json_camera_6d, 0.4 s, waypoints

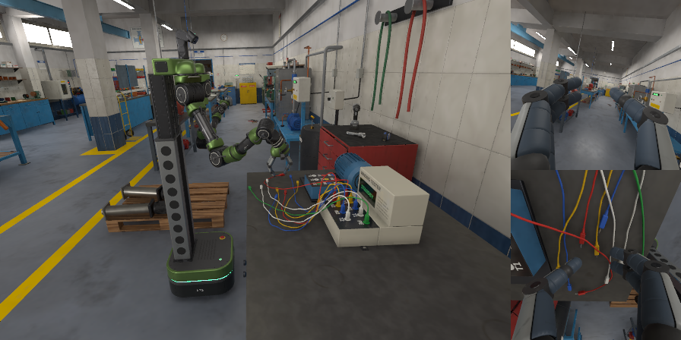R 117 9 1296, 1 89 46, -99 9 -14, 40, tips 0 -29 145, 12 28 147, -12 28 146. L -287 -644 2319, -25 -69 68, 97 -20 15, 40, tips 0 29 146, 12 -28 147, -12 -28 146. Base. Camera 1531, -3 -94 -35
{"right": {"position": [0.117, 0.009, 1.296], "rotation": [0.168, 0.456, -0.874, -0.986, 0.087, -0.143], "gripper": 0.040, "thumb": [0.000, -0.029, 0.145], "index": [0.012, 0.028, 0.147], "middle": [-0.012, 0.028, 0.146]}, "left": {"position": [-0.287, -0.644, 2.319], "rotation": [-0.032, -0.692, -0.721, 0.967, -0.204, 0.152], "gripper": 0.040, "thumb": [0.000, 0.029, 0.146], "index": [0.012, -0.028, 0.147], "middle": [-0.012, -0.028, 0.146]}, "base": [0.000, 0.000, 0.000]}

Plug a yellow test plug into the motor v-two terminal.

{"right": {"position": [0.116, 0.086, 1.314], "rotation": [0.150, 0.468, -0.871, -0.989, 0.054, -0.141], "gripper": 0.041, "thumb": [0.000, -0.029, 0.145], "index": [0.012, 0.029, 0.147], "middle": [-0.012, 0.028, 0.146]}, "left": {"position": [-0.287, -0.644, 2.320], "rotation": [-0.032, -0.692, -0.721, 0.967, -0.204, 0.152], "gripper": 0.040, "thumb": [0.000, 0.029, 0.145], "index": [0.012, -0.028, 0.147], "middle": [-0.012, -0.029, 0.146]}, "base": [0.000, 0.000, 0.000]}
